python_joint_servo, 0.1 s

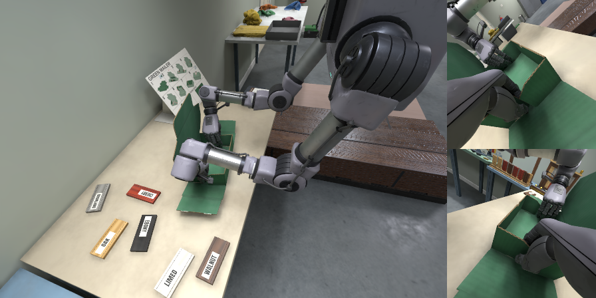R joints 25 -9 72 33 -107 -80, 461 -95 25, -22 2 -98, -9 100 4, 0, tips 14 41 123, 21 52 125, 5 53 127, -11 47 122, -28 47 108. L joints 13 -4 90 35 -96 -85, 471 134 21, 10 -3 -99, 0 100 -3, 0, tips 16 -41 124, 21 -54 125, 5 -51 124, -11 -50 121, -30 -55 108. Torso joints 494. Base. Camera 199 642 714, 23 -69 -68, -97 -25 -7
right.servo_j([0.430, -0.149, 1.263, 0.574, -1.866, -1.389])
right.gripper.move(0.000)
right.move_thumb(0.014, 0.041, 0.123)
right.move_index(0.021, 0.052, 0.125)
right.move_middle(0.005, 0.053, 0.127)
right.move_ring(-0.011, 0.047, 0.122)
right.move_little(-0.028, 0.047, 0.108)
left.servo_j([0.234, -0.071, 1.569, 0.610, -1.672, -1.490])
left.gripper.move(0.000)
left.move_thumb(0.016, -0.041, 0.124)
left.move_index(0.021, -0.054, 0.125)
left.move_middle(0.005, -0.051, 0.124)
left.move_ring(-0.011, -0.050, 0.121)
left.move_little(-0.030, -0.055, 0.108)
torso.move(0.494)
base.move(0.000, 0.000, 0.000)

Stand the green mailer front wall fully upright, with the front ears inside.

right.servo_j([0.424, -0.150, 1.268, 0.569, -1.858, -1.395])
right.move_thumb(0.020, 0.073, 0.105)
right.move_index(0.020, 0.034, 0.116)
right.move_middle(0.005, 0.037, 0.117)
left.servo_j([0.237, -0.069, 1.555, 0.613, -1.673, -1.487])
left.move_thumb(0.020, -0.076, 0.104)
left.move_index(0.019, -0.034, 0.115)
left.move_middle(0.005, -0.039, 0.118)
left.move_ring(-0.011, -0.048, 0.121)
left.move_little(-0.031, -0.054, 0.108)
